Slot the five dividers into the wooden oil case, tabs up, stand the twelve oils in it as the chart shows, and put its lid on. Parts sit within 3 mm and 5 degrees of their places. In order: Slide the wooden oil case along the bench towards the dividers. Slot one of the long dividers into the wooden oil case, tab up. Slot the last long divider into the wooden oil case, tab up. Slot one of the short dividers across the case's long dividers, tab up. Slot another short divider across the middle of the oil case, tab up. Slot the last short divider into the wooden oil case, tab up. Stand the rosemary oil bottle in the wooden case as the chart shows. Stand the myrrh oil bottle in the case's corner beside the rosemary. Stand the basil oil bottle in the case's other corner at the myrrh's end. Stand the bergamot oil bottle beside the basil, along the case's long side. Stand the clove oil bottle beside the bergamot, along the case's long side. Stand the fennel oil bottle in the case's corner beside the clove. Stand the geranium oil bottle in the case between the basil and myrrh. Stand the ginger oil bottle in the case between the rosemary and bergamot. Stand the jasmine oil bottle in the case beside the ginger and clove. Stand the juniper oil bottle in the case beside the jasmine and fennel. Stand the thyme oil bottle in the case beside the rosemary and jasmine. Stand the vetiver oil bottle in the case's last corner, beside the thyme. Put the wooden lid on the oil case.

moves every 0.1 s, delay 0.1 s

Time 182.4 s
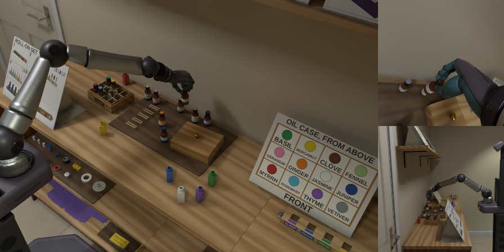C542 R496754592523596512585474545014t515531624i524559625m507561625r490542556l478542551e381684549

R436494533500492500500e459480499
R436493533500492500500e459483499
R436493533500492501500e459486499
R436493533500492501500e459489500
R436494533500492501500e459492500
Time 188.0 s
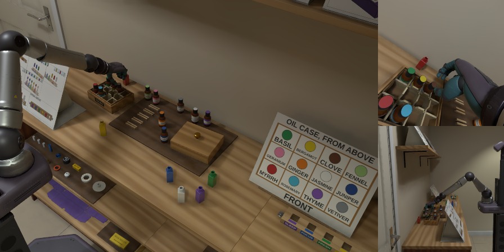C542 R425772634515598515561479577029t515524624i524568625m506569626r491540562l478540555e353678551

R551483492492479505500l500500502
R552485492492479505500r500500502
R552486493492479505500l501499502
R551489493492479505500
R545498493493482504500
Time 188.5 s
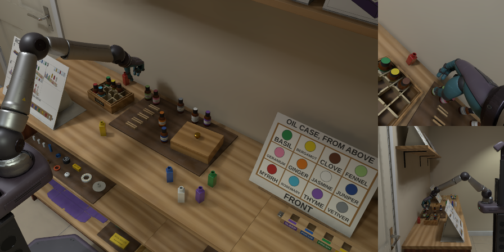C542 R445766632505600506537493593029t515525624i524568625m506569626r490540566l479539559e374683551

R537507493495486504500l500500501
R523513495497491502500
R511514496
R503511498
R501507498
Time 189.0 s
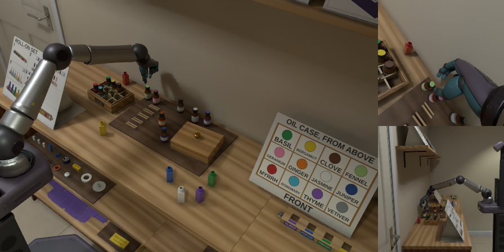C542 R456769630501600500522500598029t515525624i524568625m506569626r490540566l479539560e386692551

hold
hold
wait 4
R499499499
hold
hold
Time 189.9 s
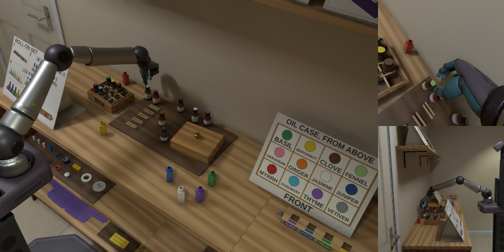C542 R457771630501600500522500598029t515525624i524568625m506569626r490540566l479539560e386692551

R499506501500500501500
R498515502
R498523502e507512503
R499525502
R499522500
